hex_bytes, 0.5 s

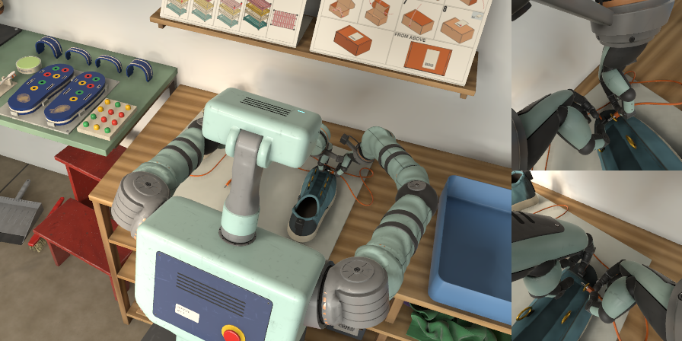R 290 1058 1080, -55 80 -25, 22 42 88, 0, tips 15 31 91, 16 45 92, 6 38 53. L 257 1040 1096, 8 100 -5, -37 -1 -93, 5, tips 14 -27 91, 15 -52 92, 5 -37 62. Base. Camera 1123, 4 70 72, 100 -5 0

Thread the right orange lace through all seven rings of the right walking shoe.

85480281A7FD7F0809FFF80080080080080080080080080084180A88A800800800EEB800800800800800800800800800800800800
